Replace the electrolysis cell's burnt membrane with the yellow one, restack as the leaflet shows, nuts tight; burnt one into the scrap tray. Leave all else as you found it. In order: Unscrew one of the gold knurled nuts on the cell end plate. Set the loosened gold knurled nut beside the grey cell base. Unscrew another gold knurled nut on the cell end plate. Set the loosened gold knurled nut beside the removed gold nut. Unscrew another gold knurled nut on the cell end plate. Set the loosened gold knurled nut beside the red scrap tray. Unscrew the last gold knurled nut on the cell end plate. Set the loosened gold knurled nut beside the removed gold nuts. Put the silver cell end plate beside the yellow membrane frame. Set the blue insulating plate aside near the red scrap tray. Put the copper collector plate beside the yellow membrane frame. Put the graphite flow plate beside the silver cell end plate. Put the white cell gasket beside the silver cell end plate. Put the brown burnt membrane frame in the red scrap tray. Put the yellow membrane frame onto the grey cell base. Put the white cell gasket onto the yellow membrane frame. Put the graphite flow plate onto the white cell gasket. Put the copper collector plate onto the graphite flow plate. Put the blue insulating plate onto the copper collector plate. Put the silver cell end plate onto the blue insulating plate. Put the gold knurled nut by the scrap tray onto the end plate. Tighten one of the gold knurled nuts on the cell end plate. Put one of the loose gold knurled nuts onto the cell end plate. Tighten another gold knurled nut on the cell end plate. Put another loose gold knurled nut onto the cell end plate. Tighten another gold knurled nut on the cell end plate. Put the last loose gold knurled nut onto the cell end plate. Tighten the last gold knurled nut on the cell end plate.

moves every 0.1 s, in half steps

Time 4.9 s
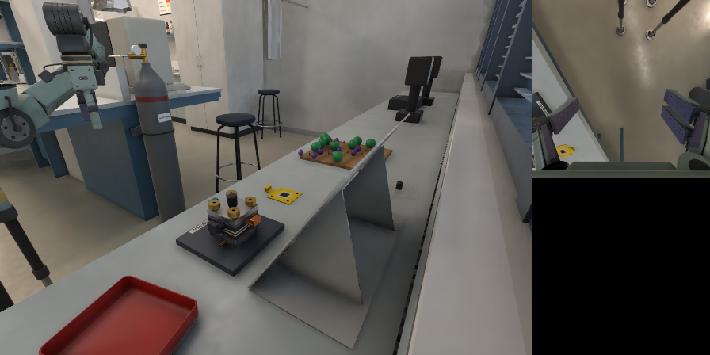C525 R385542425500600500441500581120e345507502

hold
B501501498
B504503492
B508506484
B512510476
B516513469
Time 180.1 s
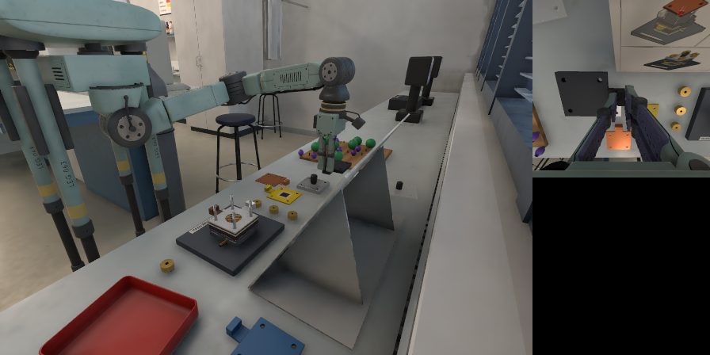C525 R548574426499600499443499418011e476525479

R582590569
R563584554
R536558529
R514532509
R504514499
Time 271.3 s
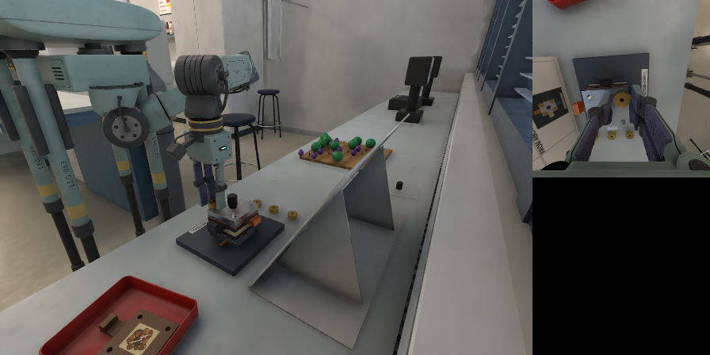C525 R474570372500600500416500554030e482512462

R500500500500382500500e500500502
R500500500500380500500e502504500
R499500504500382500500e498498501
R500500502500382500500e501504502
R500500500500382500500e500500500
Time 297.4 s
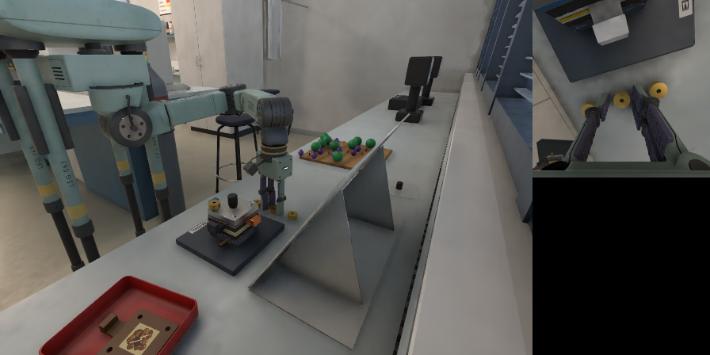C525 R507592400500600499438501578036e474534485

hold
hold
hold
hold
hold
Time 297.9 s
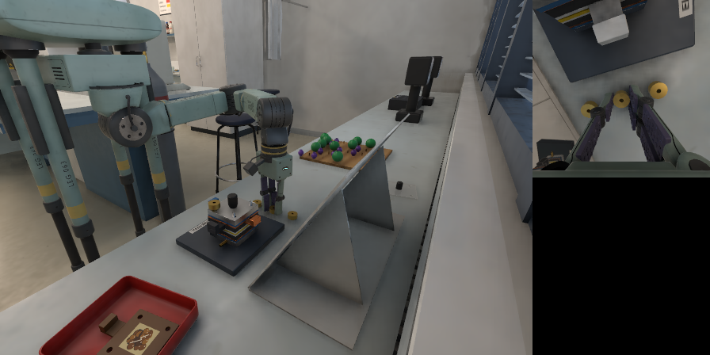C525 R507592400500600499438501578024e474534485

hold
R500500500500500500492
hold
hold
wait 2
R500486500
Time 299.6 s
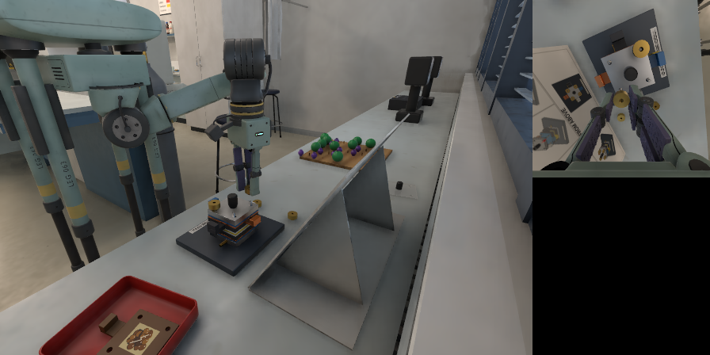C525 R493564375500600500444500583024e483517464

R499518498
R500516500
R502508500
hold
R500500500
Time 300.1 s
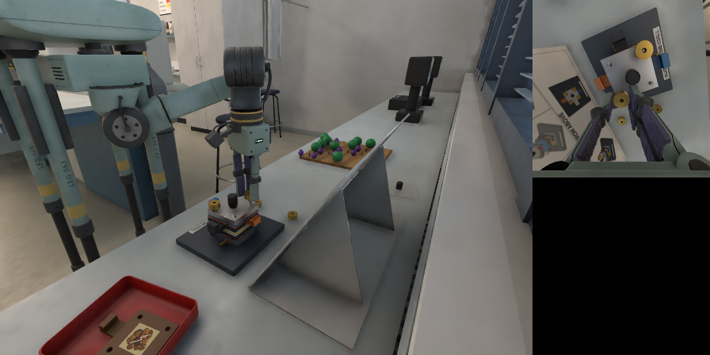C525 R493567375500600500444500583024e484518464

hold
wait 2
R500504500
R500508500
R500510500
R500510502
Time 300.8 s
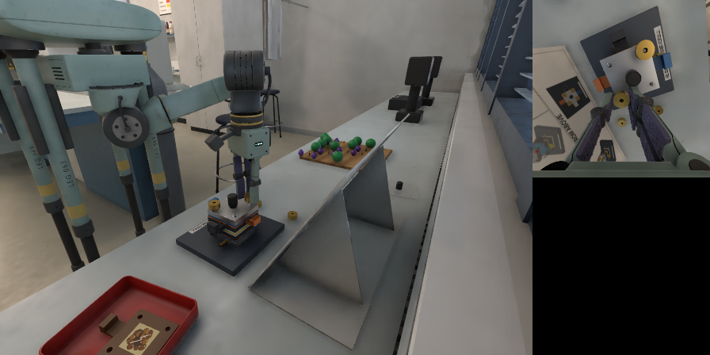C525 R493569375500600500444500583024e484519464

R500510502
R500508500
R500504500
hold
R500502500
hold
R500502500500508500500
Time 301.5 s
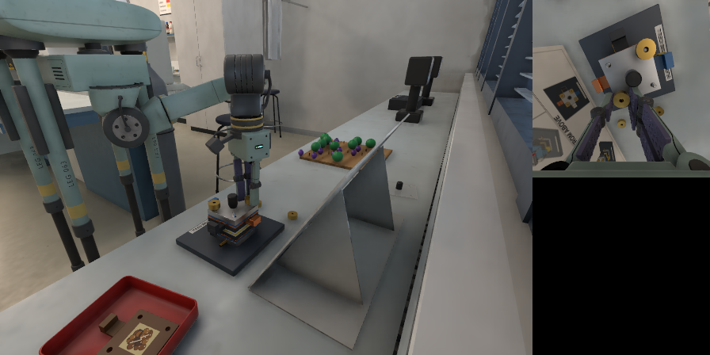C525 R493570375500600500444500583024e484520464

R500502500500548500500
R500502500500592500500
R500502500500612500500e507522497
R500502500500616500500e500502498
R500502500500618500500
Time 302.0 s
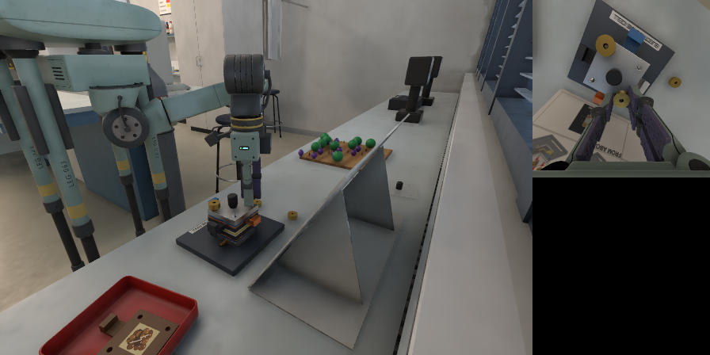C525 R493570375500600500520500598024e485523464

R500502500500618500500e500498500
R500502500500616500500e498492500
R500502500500600500510
R500502498500516500506
R500500498500428500500
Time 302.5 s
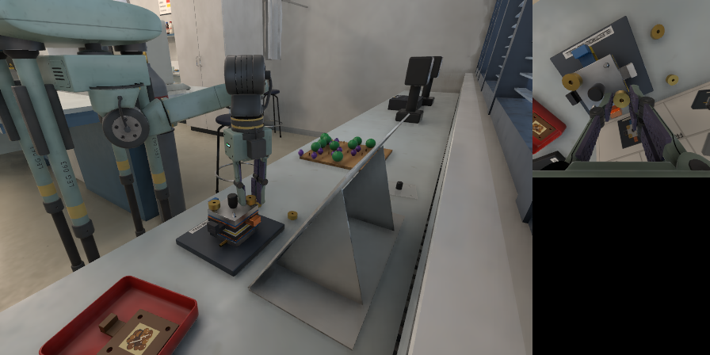C525 R493571375500600500583500555028e485524464

R498498500500390500500
R500498500500382500500
R502500500500382500500
R502498500500382500500
R500498500500384500500e489472502
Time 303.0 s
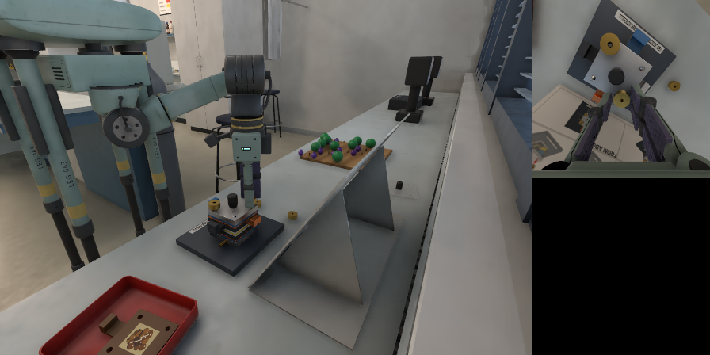C525 R493570375500600500491500600030e482514464

R500498500500398500491e498492501
R500500500500482500500
R500500500498570500500
R500502500498610500500
R500502500500616500500
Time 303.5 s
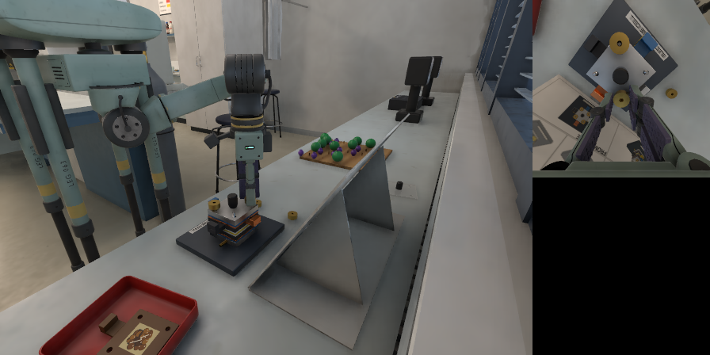C525 R493570375500600500497500600024e484519465

R500502500500616500500
R498502500500618500500e505516497
R498502500500620500500e500500498
R500502500500604500510
R500502500500518500505
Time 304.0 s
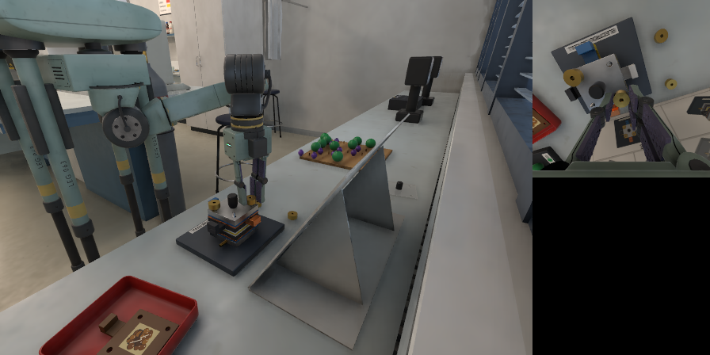C525 R493570375500600500586500551025e485524464

R500502498500430500500
R499500498500388500500
R500498500500380500500e485454505
R502498500500384500500
R500498500500380500500
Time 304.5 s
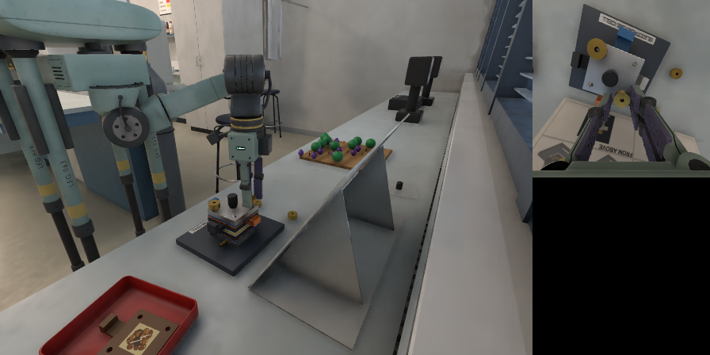C525 R493570375500600500514500599029e483515464

R500500500500380500500e491480502
R500500500498398500492e497498503
R502500500498480500500
R500500500500570500500
R500500500500612500500
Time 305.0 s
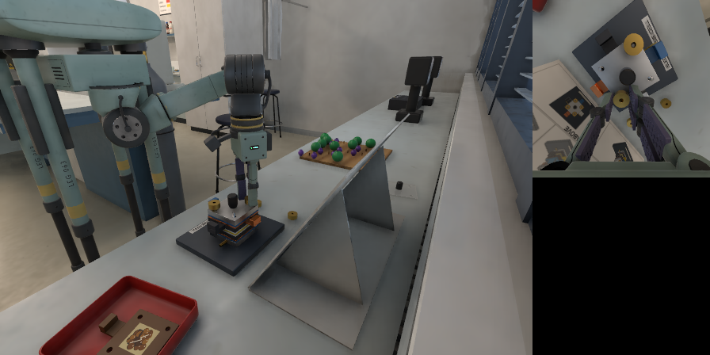C525 R493570375500600500474500596025e482516465

R500500500500620500500
R500500500500616500496
R500500500500620500500
R500500500500616500500
R500500500500602500510
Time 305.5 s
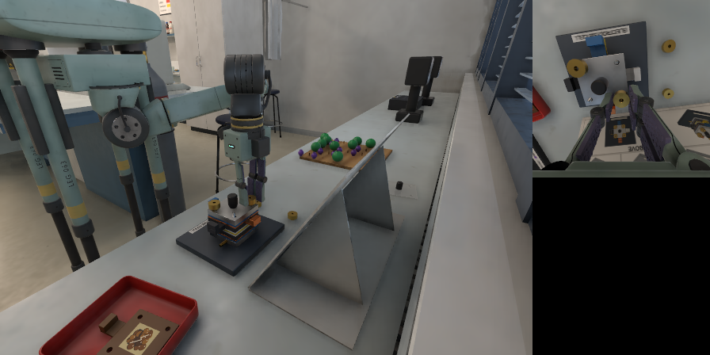C525 R493570375500600500576500565024e486527464

R499500498500518500505e496482501
R499500498500432500500e482438508
R500500500500390500500
R501500502500382500500
R502500500500382502500e491476504
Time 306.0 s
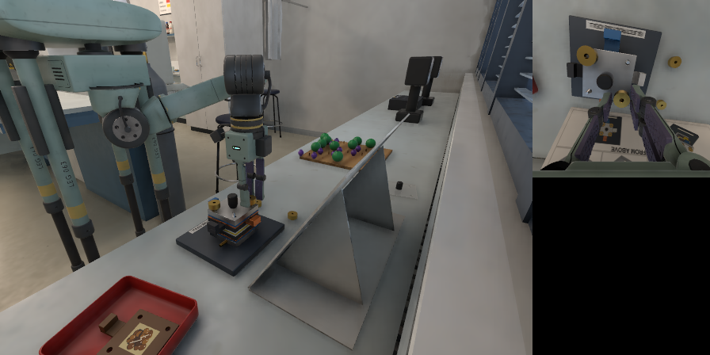C525 R493571375500600500534500594029e483517464

R500498500500384500500
R500500500500384500500
R500500500500396500492e491480502
R500500500498480500500
R500500500500572500500
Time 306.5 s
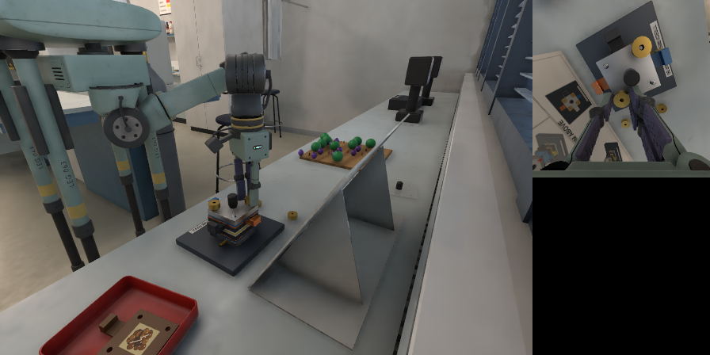C525 R493570375500600500457500590025e481513465

R500500500500610500500
R500500500500616500500
R500500500500620500496
R500500498500620500500
R500500498500616500500
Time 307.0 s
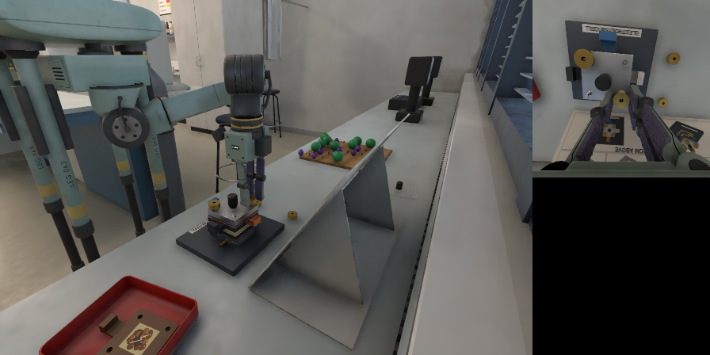C525 R493570375500600501560500580024e485524464

R500500498498600501510
R500500498498518500505
R498500500500430500500
R498500500500392500500e488460506
R500500500500382500500
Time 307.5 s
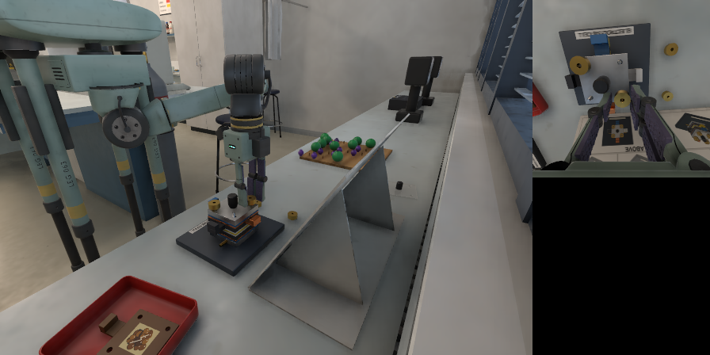C525 R493570375500600500555500584030e485524464

R500500500500382500500
R502500500500380500500
R502500500500380500500
R500498500500400500492
R500498500498480500500
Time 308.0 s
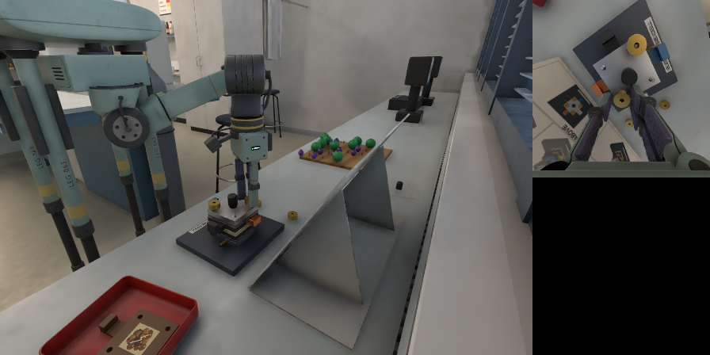C525 R493570375500600500453500588029e482513464

R500500500498570500500
R500502500500610502500
R500502500500618500500e514536495
R500502500500618500496
R500502500500618500500
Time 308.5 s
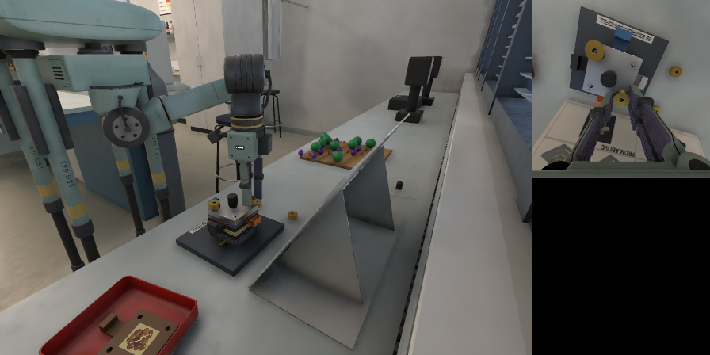C525 R493570375500600500539500592024e485522464

R500502500500620500500
R500502500500612500500
R500502498500568500500
hold
hold
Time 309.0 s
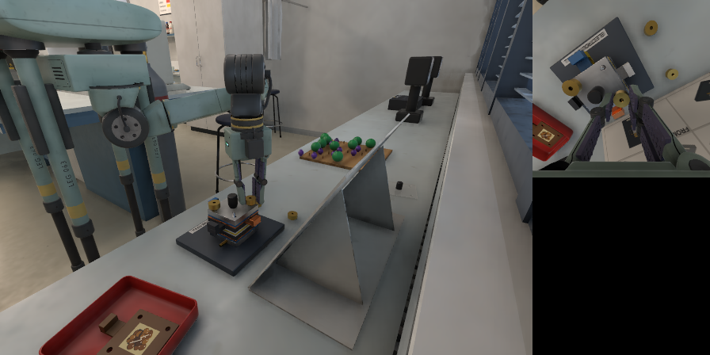C525 R493570375500600501592500539024e487529463

hold
R500502498500450500510
R500502498500400500505
R500500500500382500500
R500498500498384500500
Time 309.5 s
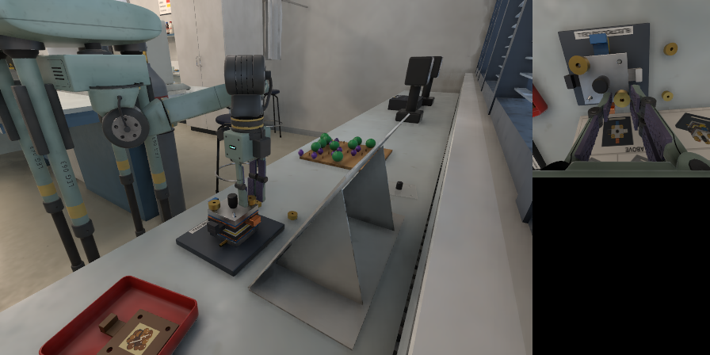C525 R493571375500600500555500583029e486524463

R500498500500380500500e486458509
R500498502500380500500
R501500502500384500500
R500500500500400500492
R500500498500482500500
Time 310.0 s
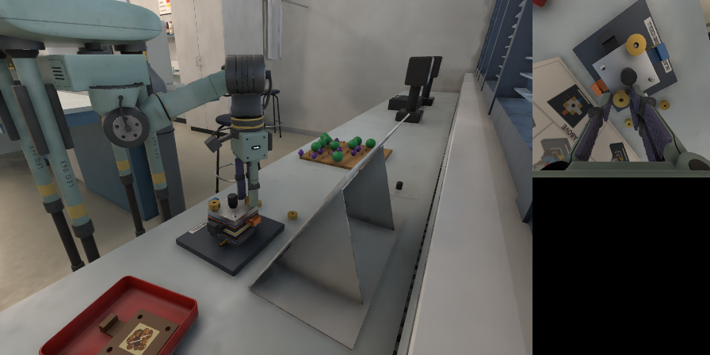C525 R493570375500600500453500588029e482513465

R500500500500570500500
R500500500498610500500
R500500500500618500500
R500500500500620500496
R500500500500618500500e509530496
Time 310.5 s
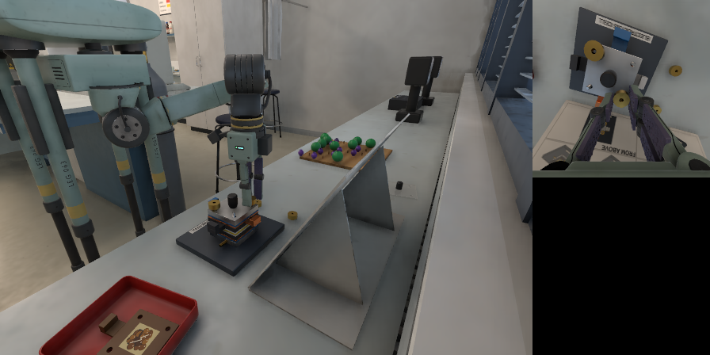C525 R493570375500600500541500591024e485523464

R500500500500616500500
R500500500500602500510
R500500500500518500505
R500500500500432500500
R498500500500390500500
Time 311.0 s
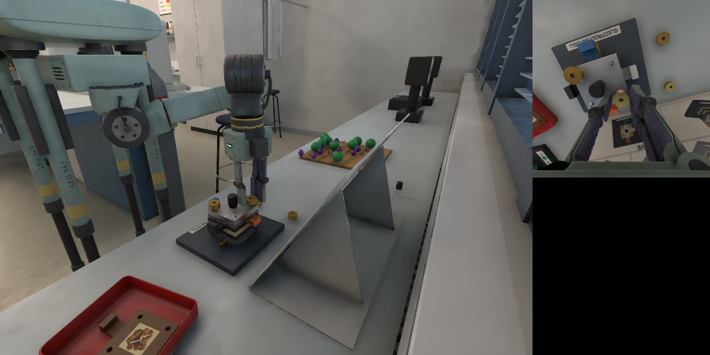C525 R493570375500600500572500570029e486526464

R500500498500382500500
R500500500500382500500
R500500500498382500500
R500500500498382500500
R502498500500398502492
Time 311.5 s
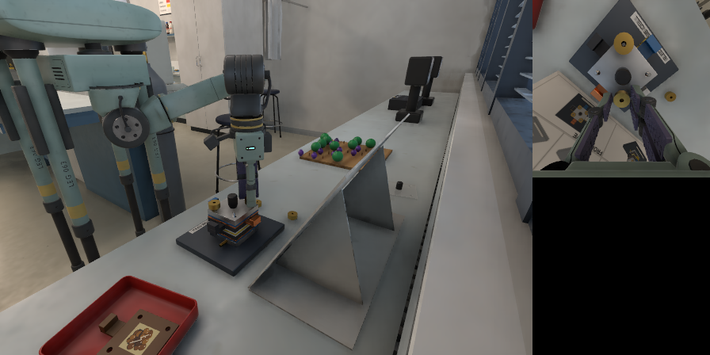C525 R493570375500600500469500595029e483516465

R502500500500480502500e496488501
R500500500500570500500
R498500500498612500500
R498500500500618500500
R500502500500618500496
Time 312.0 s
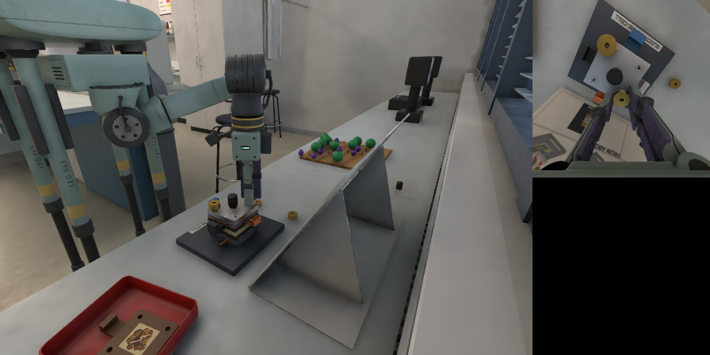C525 R493570375500600500518500598025e484520464

R500502500500620500500
R500502500500620500500
R500502500500602500510
R500502500500518500505e498494501
R498500500500432500500e483444510
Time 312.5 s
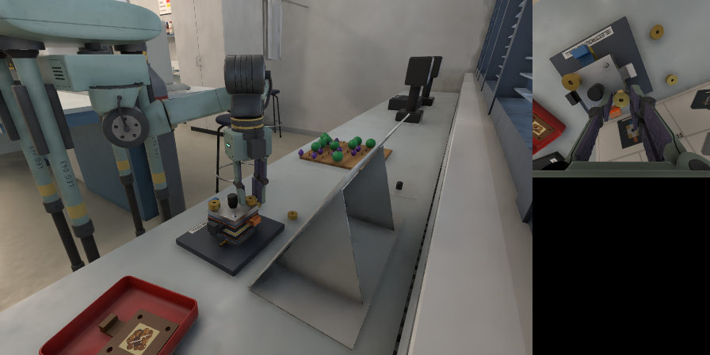C525 R493571375500600500584500555029e486527463

R498498500500388500500e477428509
R500498500500380500500e484454507
R502500500498382500500
R502500500498384500500
R500500500500380500500e487468501
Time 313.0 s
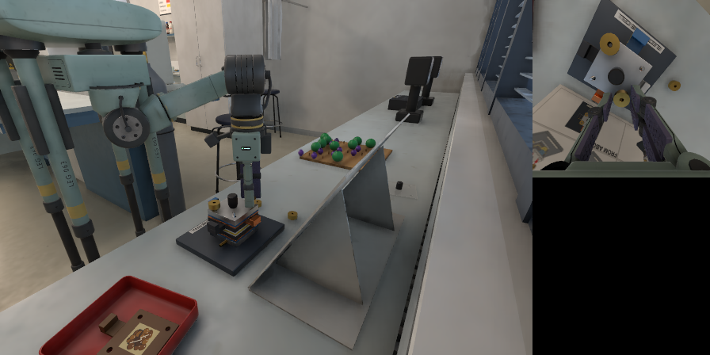C525 R493570375500600500491500600030e482514465

R500498500500398500492e494486499
R502500500500480500500
R500500500500568502500
R500500500500612500500
R500500500500618500500
